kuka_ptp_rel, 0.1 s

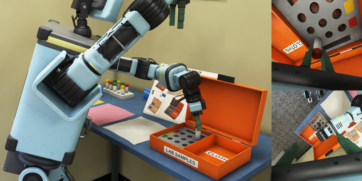R joints 153 9 -89 62 -53 115 -118, 430 -45 534, 0 0 -100, 0 100 0, 110. L joints 95 5 -81 75 62 -87 57, 558 -32 101, 25 -4 -97, 21 98 1, 24. Torso joints 465. Base. Camera 93 -1263 636, 15 95 -28, 99 -15 2

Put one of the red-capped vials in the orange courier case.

L: PTP_REL {A1 -0.15, A2 0.02, A3 -0.07, A4 -0.04, A5 -0.12, A6 0.14, A7 -0.01}
L: GRIP(14.3)
